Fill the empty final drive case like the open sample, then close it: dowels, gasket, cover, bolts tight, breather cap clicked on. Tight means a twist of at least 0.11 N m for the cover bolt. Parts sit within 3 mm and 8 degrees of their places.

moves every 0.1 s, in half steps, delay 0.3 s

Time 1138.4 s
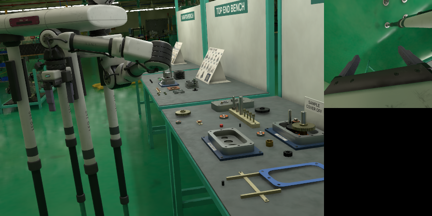C514 R406562539500600500525500597110e493526544

hold
hold
hold
hold
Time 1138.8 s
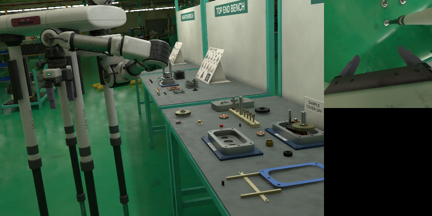C514 R404562544500600500525500597110e492526549

hold
hold
B504499500
B513496500
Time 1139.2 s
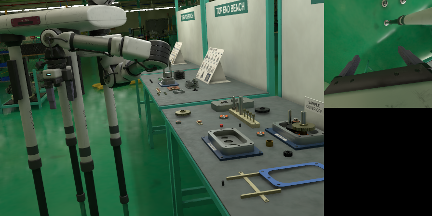C514 R404562544500600500525500597110e492526549

B522493500
B522492500
hold
hold
